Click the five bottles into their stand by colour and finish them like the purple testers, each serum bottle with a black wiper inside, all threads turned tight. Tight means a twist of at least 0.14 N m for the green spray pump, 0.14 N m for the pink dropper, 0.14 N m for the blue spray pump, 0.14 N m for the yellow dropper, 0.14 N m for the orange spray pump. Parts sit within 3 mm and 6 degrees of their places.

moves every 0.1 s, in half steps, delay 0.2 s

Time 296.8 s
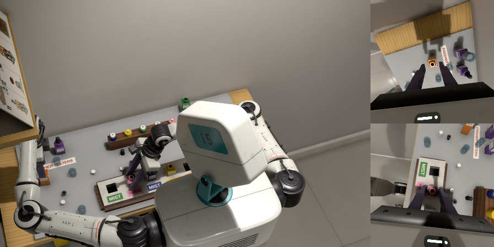C553 R480918492461591486466500594043e579847517 L402907494500600500480500598046e414852421

R515450532500518500500
R530456560500532500500
R541466582500544500500
R546476594500548500500
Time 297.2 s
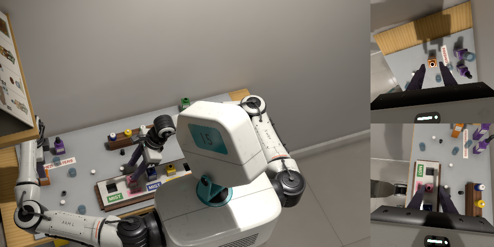C553 R482907497460591490475500597047e581842519 L402907494500600500480500598046e414852421

R548482595498550499500
R549488597499552497500
R549490597501552498500
R551494598502552501500
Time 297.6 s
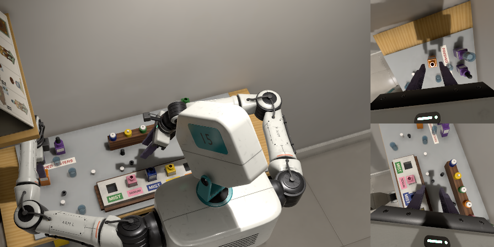C553 R492902518459591505513501599047e594837521 L402907494500600500480500598046e414852421

R553496598500552500500
R553496598500552500500
R552498596501552498500
R552500596501552498500e511490499
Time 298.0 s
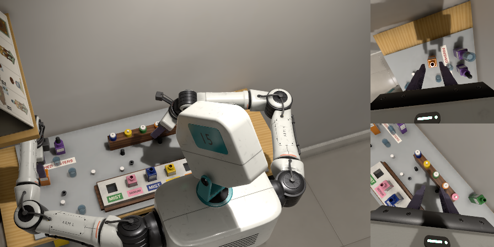C553 R504901540464591520551501586047e602836521 L402907494500600500480500598046e414852421

R552502596502550501500e506492500
R554504595502550501500e500494500
R557508593501552498500e489502501
R553508592501552498500e485504500
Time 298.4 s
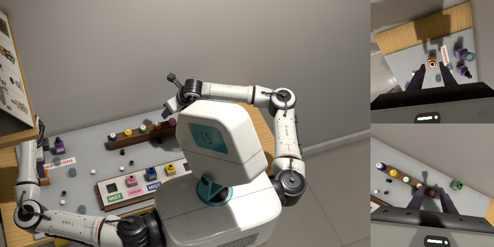C553 R515901561475591532580501560047e605834521 L402907494500600500480500598046e414852421

R548512586502548501500
R540516567502538501500
R527516546500526500500
R515510526500514500500
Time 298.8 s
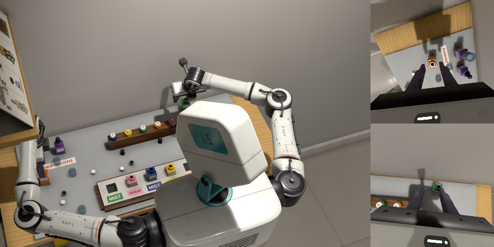C553 R527903581489591539597500526047e602835521 L402907494500600500480500598046e414852421

R505506512503506499500
R501506504
R499504502500500500500
hold
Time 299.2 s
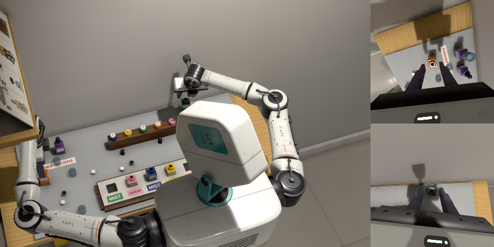C553 R530906586493591540599500516047e599836521 L402907494500600500480500598046e414852421

hold
hold
R501516498
R503532499500498500500
R503548499
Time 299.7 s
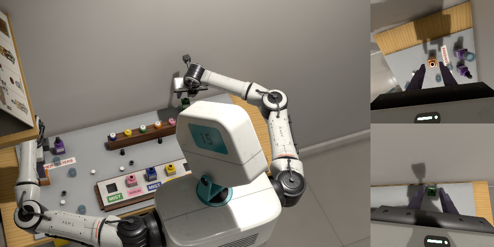C553 R530906586493591540599500516047e599837521 L402907494500600500480500598046e414852421

R500552500
R500546500
R500530500502500501475
R501518498
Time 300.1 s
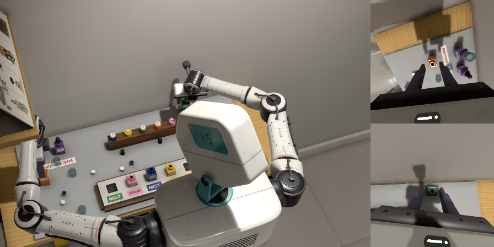C553 R530915586493591540599500517047e599841521 L402907494500600500480500598046e414852421

R500508500500500500500
hold
hold
hold
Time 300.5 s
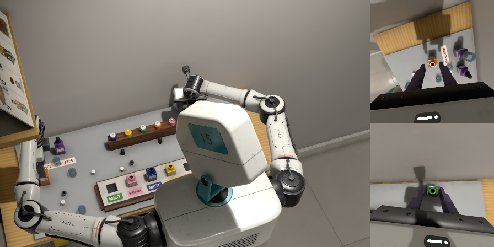C553 R530920586493591540599500517047e599844521 L402907494500600500480500598046e414852421

R500500500
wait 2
R500482500
R497458497500498500500
R490434486500492500500
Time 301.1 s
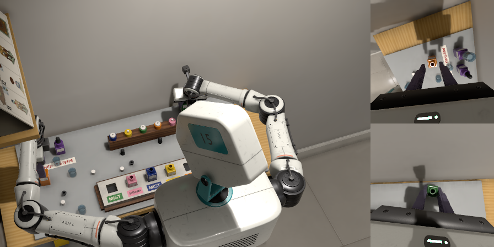C553 R530920585493591540599500517032e598844521 L402907494500600500480500598046e414852421

R481420473500486500500
R469422457500478500500
R458432441498470499500
R447450429498464499500
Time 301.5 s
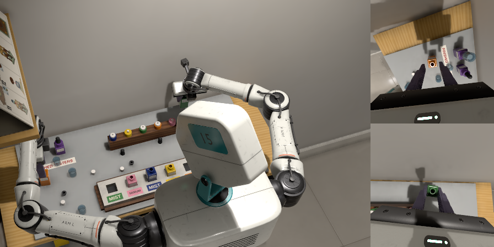C553 R527905581489591540597500525032e601838521 L402907494500600500480500598046e414852421

R443462421500460500500
R442474419500458500500
R440482416500458500500e490488499
R437488413498456499500e482488498
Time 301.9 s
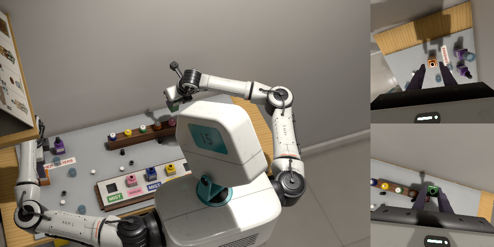C553 R515894565479591536586500551032e602832521 L402907494500600500480500598046e414852421

R437494413498456499500
R440500412499456502500
R440504412499456502500
R441506413500456500500
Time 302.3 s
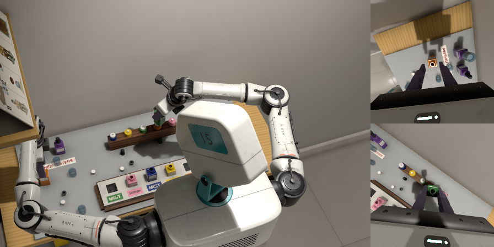C553 R502892546469591526564500577032e598830521 L402907494500600500480500598046e414852421

R441508413500456500500
R441512413498456499500
R441516413498458499500
R441518414499458502500
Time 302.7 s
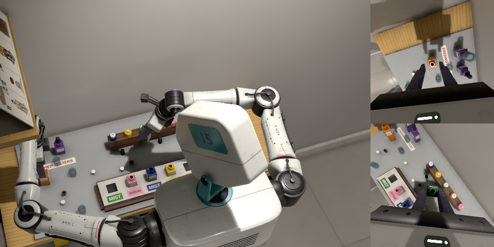C553 R489894526462591515535499594032e591832520 L402907494500600500480500598046e414852421

R443520413499458502500
R445524416500458500500
R447528416500458500500
R448532419499460502500
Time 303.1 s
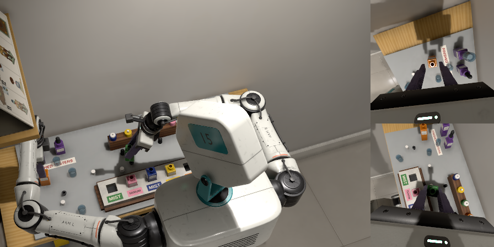C553 R476898507459591501503500600032e579836518 L402907494500600500480500598046e414852421

R452536424499462502500
R462536440500470500500
R475530461500480500500
R487520481499490502500
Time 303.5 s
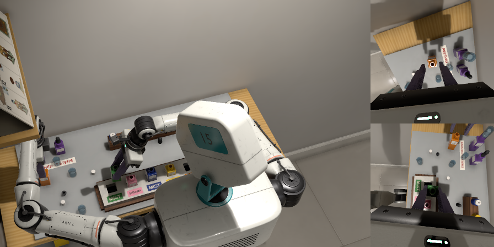C553 R465906490461591489473500596032e566841513 L402907494500600500480500598046e414852421

R496514492499496502500
R499508497
hold
hold
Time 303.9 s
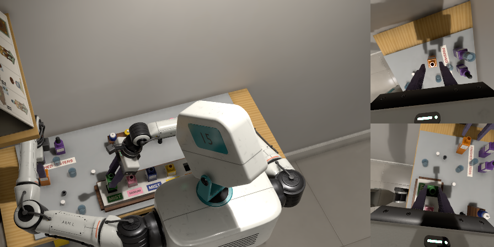C553 R462910486461591486466500594033e562845510 L402907494500600500480500598046e414852421

R500500500
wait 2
R500512500
R499524497
R499528497
R500526500
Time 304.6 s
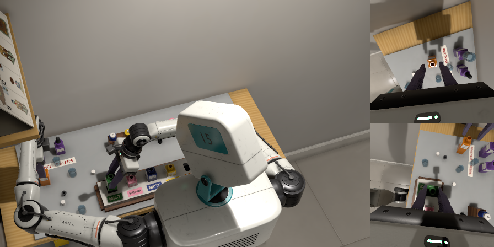C553 R462911486461591486466500594033e562846510 L402907494500600500480500598046e414852421

R500526500
R498526499
R496524499
R496528499
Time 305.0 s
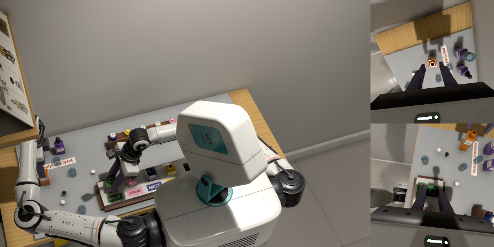C553 R462917485461591486466500594033e561849509 L402907494500600500480500598046e414852421

R496530499
hold
hold
R498518499
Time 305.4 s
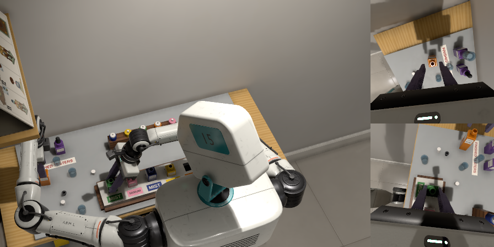C553 R462918486461591486466500594033e561849509 L402907494500600500480500598046e414852421

R500506500
R500500500
R500496500
hold
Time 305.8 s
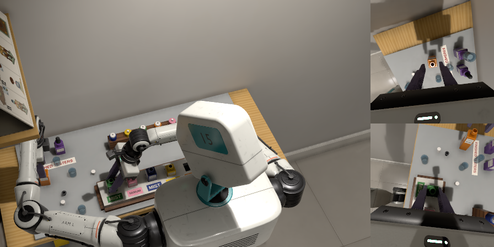C553 R462918486461591486466500594033e561849509 L402907494500600500480500598046e414852421

hold
hold
R500498500500500500510
R500500500
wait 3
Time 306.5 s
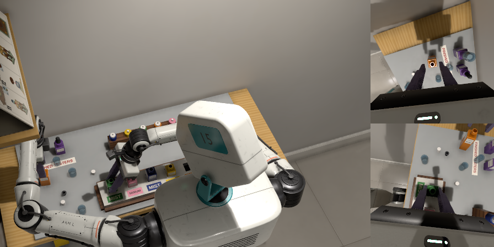C553 R462918486461591486466500594037e561849509 L402907494500600500480500598046e414852421

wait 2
R500482500 L499514502500498500500
R502462501 L499530502
R504448501501500498500 L499544502
R510442507501500498497 L500552500
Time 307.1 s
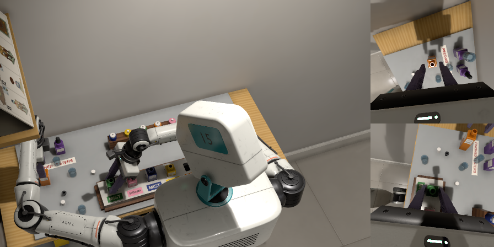C553 R462916485461591486466500594043e561848509 L402908494500600500479500598046e415853421

R532446525501500496500 L500544500
R555456546502500494500 L498528499500500500476
R568466557502500492500 L500516500
R575474561503500490500 L500508500
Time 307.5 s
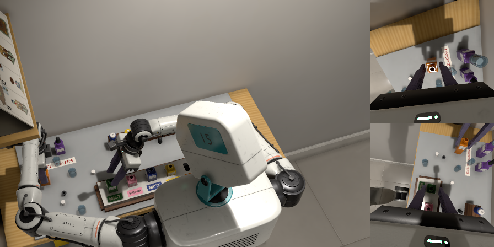C553 R465904488463592487466500594043e564842512 L402918494500600500479500598046e415856421

R576478564504498489500 L500504500
R578484566502500488500
R580486567501500490500
R580486565503500490500
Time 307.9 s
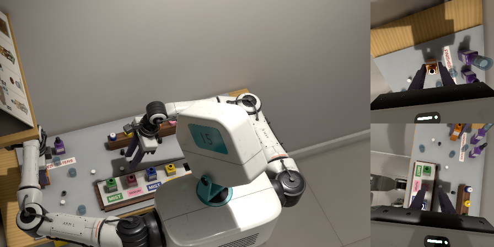C553 R481898502468594489466499594040e577837517 L402921494500600500479500598033e415857421

R580488565504500489500e556482509
R578490564504500489500e553482506
R578492566504500489500e551486503
R580494567504500489500
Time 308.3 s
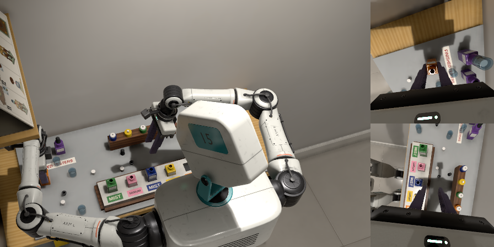C553 R499895516475597491466500594040e591834521 L402921494500600500479500598032e415857421

R580492567503500490500
R580494567503500490500
R580496567505500489500
R580496567505500489500
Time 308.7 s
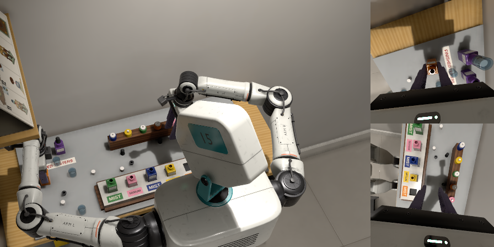C553 R517893531482598493466500594040e602832521 L402921494500600500479500598032e415857421

R580498565503500490500
R580500565503500490500
R580500567504500489500
R578502566504500489500
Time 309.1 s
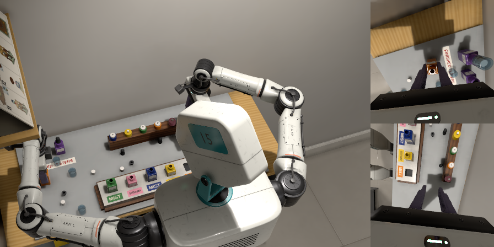C553 R535892546490599496466500594040e611831520 L402921494500600500479500598032e415857421

R573506561505500491500
R565508554504500493500
R545510537502500494500
R527510521501500496500
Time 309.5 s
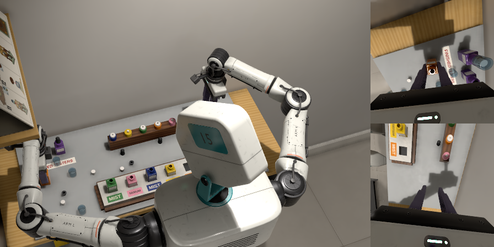C553 R552893560497600499466500594040e616831520 L402921494500600500479500598032e415857421

R512510510
R505506506
R499504502501500498500
hold
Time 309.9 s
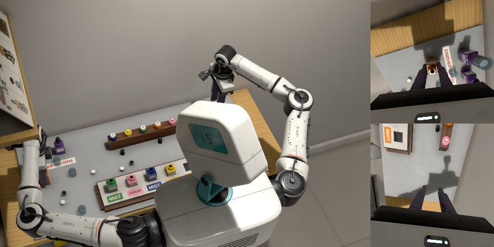C553 R559895566499600499466500594040e618832519 L402921494500600500479500598032e415857421

hold
hold
L504482501
L512464502500504500500
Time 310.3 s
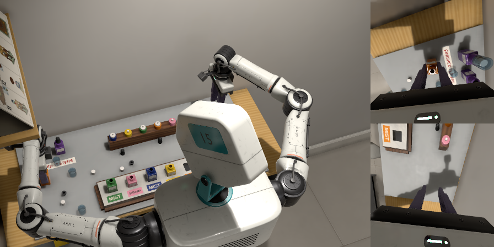C553 R559895566500600500465500594040e617832520 L402921494500600500479500598032e415857421

L540454506500512500500
L569454507500522500500
L589456511500528500500
L598460514498530499500
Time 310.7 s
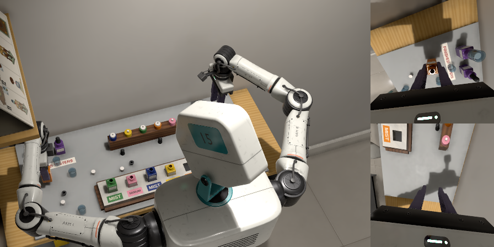C553 R559895566500600500465500594040e617832520 L406914495500600500483500599032e415855421

L603466513498530499500
L603470513501532498500
L603474513501532498500e511490537
L603476513499532497500e510470541
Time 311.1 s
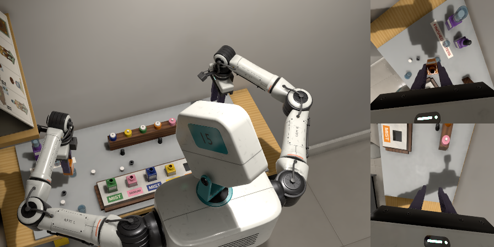C553 R559895566500600500466500594040e617832520 L427905498499600500505500600032e416854425

R502500501 L603476513499532497500e513464546
Re503494499 L605478514500532500500e518468550
L605480514500532500500e525474554
L605482514501532498500e531482556
